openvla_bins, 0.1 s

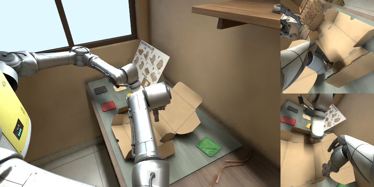R 78 93 755, 7 77 63, 17 -64 75, 30, tips 14 18 125, 17 81 125, 7 47 80, -11 43 71. L 11 93 934, 16 62 77, -46 -64 61, 0, tips 17 -41 133, 18 -54 134, 7 -49 68, -11 -47 60. Base. Camera 690, -6 -82 -58

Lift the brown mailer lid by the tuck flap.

135 122 126 130 140 136 66 128 129 128 128 128 128 128 128 128 128 128 128 128 128 128 128 128 128 1 128 128 128 128 128 128 128 128 128 128 128 128 128 128 128
